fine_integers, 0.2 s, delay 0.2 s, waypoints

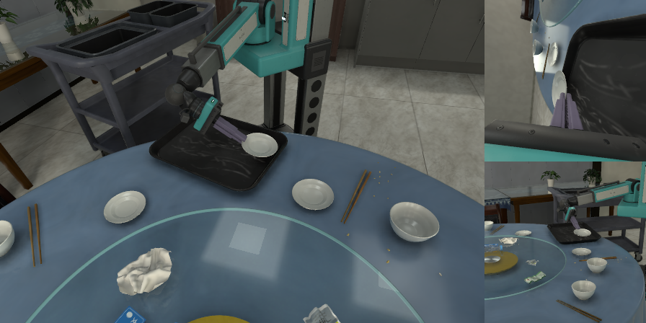R 396 529 80, -59 61 -53, 37 -38 -85, 3. Camera 725 1241 678, -31 -68 -67, -89 45 -5
39552,52876,7959,-20055,-8159,4499,307

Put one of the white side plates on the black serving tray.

46411,45050,6380,-19822,-8366,4758,22
